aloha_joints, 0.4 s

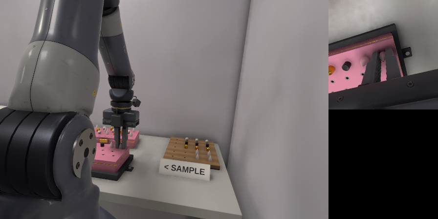R joints -29 26 108 0 46 6, 373 175 925, 1 0 -100, 40 -92 0, 11. Torso joints 507. Base. Camera -51 -260 1174, 83 52 -19, 54 -84 6
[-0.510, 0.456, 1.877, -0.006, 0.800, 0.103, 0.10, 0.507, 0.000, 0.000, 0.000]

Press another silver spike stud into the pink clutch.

[-0.508, 0.465, 1.880, -0.003, 0.790, 0.100, 0.24, 0.507, 0.000, 0.000, 0.000]
